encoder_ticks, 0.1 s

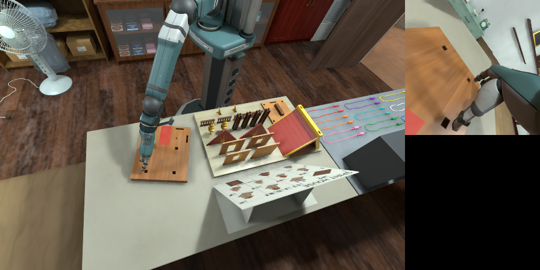R joints -32 69 63 8 -25, 682 395 857, 21 -16 -96, 62 79 0, 72, tips 15 -12 123, 15 105 124, 6 43 74. Torso joints 708. Base. Camera 742 792 1588, -38 -40 -84, -80 59 8
1679,2838,2769,2134,1769,72,15,-12,123,15,105,124,6,43,74,708,0,0,2048

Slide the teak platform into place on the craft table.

1677,2846,2764,2131,1770,72,15,-12,123,15,106,124,6,44,75,708,0,0,2048
